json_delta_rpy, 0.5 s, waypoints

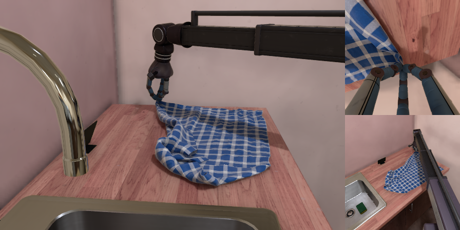R 119 -1001 53, -3 -25 -97, -5 -97 25, 1, tips 0 -9 147, 5 6 147, -6 6 147. Camera 896 -37 369, -63 -71 -30, -75 66 -1

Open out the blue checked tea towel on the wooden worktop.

{"arm": {"position": {"x": 2.1, "y": -4.5, "z": -5.8}, "rotation": {"roll": 6.2, "pitch": -2.9, "yaw": -0.8}, "grip": 0.00, "thumb": {"thumb_x": 0.0, "thumb_y": 9.7, "thumb_z": -4.6}, "index": {"index_x": -10.6, "index_y": -8.2, "index_z": -7.0}, "middle": {"middle_x": 9.8, "middle_y": -8.1, "middle_z": -6.4}}}
